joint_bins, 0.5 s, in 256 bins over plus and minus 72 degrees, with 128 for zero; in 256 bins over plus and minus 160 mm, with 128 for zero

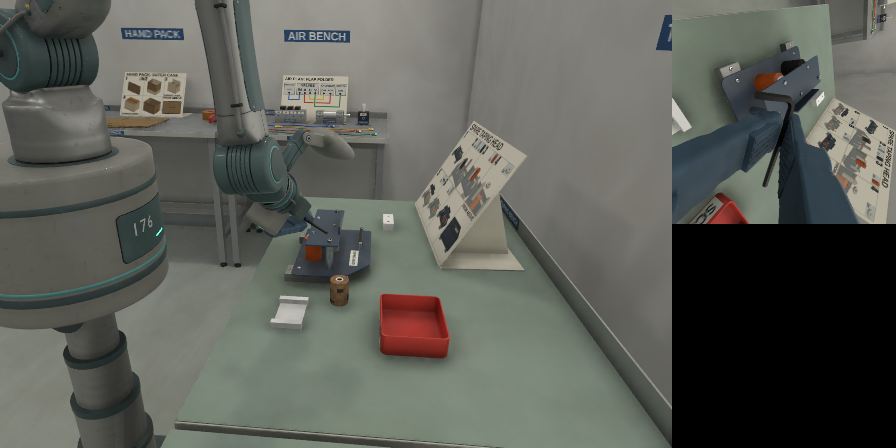R joints 22 50 123 72 55 -58, 458 39 1020, 12 79 -60, 48 48 74, 4. Torso joints 376. Base. Camera 615 -716 1324, -12 92 -38, 99 13 1

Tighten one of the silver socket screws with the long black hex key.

127 142 128 153 154 163 0 128 128 128 128
